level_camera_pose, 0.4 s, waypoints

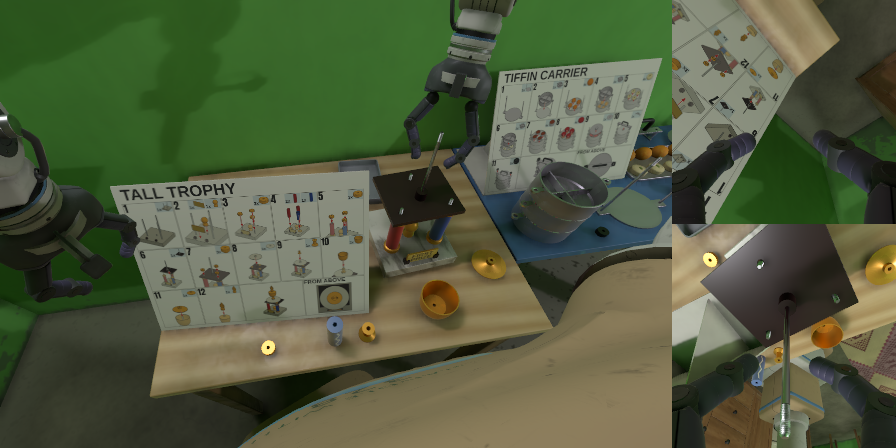R 167 354 403, -14 94 -31, 92 1 -38, 40, tips 0 -28 146, 0 28 146. L -302 354 188, -18 98 11, -52 1 -85, 45, tips 0 31 146, 0 -30 146. Base. Camera 625, 0 81 59, 100 0 0
R542588351486594469592501462040t500500500i500500500 L424589297482598511448501415045t500500500i500500500 B500500500

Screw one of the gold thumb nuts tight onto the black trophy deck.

R533574343483595473586500449040t500499500 L424589297482598512448501415045
